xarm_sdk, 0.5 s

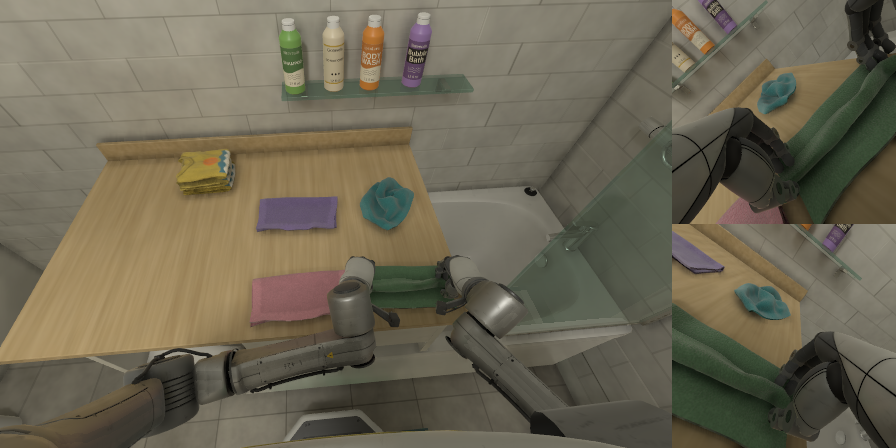R 455 -311 893, 16 0 -99, 98 -14 16, 26, tips 15 30 134, 25 74 136, 7 71 135, -11 72 131. L 467 -101 893, 16 0 -99, -94 31 -15, 19, tips 16 -33 134, 25 -68 135, 6 -68 135, -11 -69 131. Base. Head -5 52. Camera 128 -8 1594, 61 -5 -79, -8 -100 0
right.set_servo_cartesian([454.9, -311.0, 892.7, 170.9, -1.2, 82.3])
right.set_gripper_position(214)
right.move_thumb(15.2, 30.1, 133.6)
right.move_index(24.7, 73.8, 135.6)
right.move_middle(6.8, 71.0, 135.2)
right.move_ring(-11.3, 71.5, 131.2)
left.set_servo_cartesian([466.9, -100.9, 892.6, -171.3, 2.7, -107.7])
left.set_gripper_position(152)
left.move_thumb(15.7, -33.4, 134.2)
left.move_index(24.6, -68.1, 135.2)
left.move_middle(6.1, -68.2, 135.1)
left.move_ring(-11.2, -68.8, 131.3)
base.move(0.0, 0.0, 0.0)
head.move(-4.9, 52.0)

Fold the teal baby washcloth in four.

right.set_servo_cartesian([458.2, -309.0, 894.2, 182.7, 0.3, 82.1])
right.set_gripper_position(333)
right.move_thumb(13.7, 20.8, 133.8)
right.move_index(25.1, 80.1, 135.4)
right.move_middle(6.9, 80.3, 135.2)
right.move_ring(-11.3, 80.9, 131.2)
left.set_servo_cartesian([470.9, -99.7, 893.8, -182.6, -1.0, -107.9])
left.set_gripper_position(273)
left.move_thumb(14.3, -24.7, 134.3)
left.move_index(24.7, -76.7, 135.2)
left.move_middle(6.2, -76.9, 135.2)
left.move_ring(-11.3, -77.5, 131.3)
base.move(0.2, 0.0, 0.0)
